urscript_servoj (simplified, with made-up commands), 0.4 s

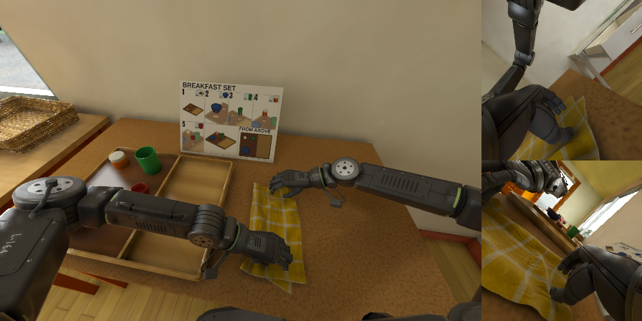R joints 64 71 -86 112 130 -32 -70, 442 -170 20, 11 36 -93, 25 89 38, 32, tips 12 19 104, 17 64 105, 4 64 105, -10 64 102, -23 66 92. L joints 74 28 -106 127 70 -22 -7, 244 -102 20, -10 -36 -93, 26 89 -37, 32, tips 11 -19 104, 18 -63 105, 3 -64 105, -10 -64 102, -23 -66 92. Torso joints 613. Base. Camera 133 -9 505, 70 -7 -71, -10 -99 0
right: servoj([1.1131, 1.2328, -1.5074, 1.9464, 2.2776, -0.5512, -1.2218])
right: rq_move(153)
right: set_thumb([0.012, 0.019, 0.104])
right: set_index([0.017, 0.064, 0.105])
right: set_middle([0.004, 0.064, 0.105])
right: set_ring([-0.010, 0.064, 0.102])
right: set_little([-0.023, 0.066, 0.092])
left: servoj([1.2859, 0.4831, -1.8448, 2.2233, 1.2184, -0.3871, -0.1210])
left: rq_move(155)
left: set_thumb([0.011, -0.019, 0.104])
left: set_index([0.018, -0.063, 0.105])
left: set_middle([0.003, -0.064, 0.105])
left: set_ring([-0.010, -0.064, 0.102])
left: set_little([-0.023, -0.066, 0.092])
set_torso([0.613])
set_base([0.000, 0.000, 0.0000])

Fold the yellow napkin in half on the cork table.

right: servoj([1.3162, 1.2036, -1.5828, 2.0155, 2.0140, -0.6346, -0.8320])
right: rq_move(133)
right: set_thumb([0.013, 0.014, 0.105])
right: set_index([0.018, 0.064, 0.105])
right: set_middle([0.003, 0.065, 0.106])
left: servoj([1.4047, 0.4891, -1.7865, 2.3122, 1.2660, -0.5510, -0.0027])
left: rq_move(135)
left: set_thumb([0.013, -0.015, 0.105])
left: set_index([0.018, -0.064, 0.105])
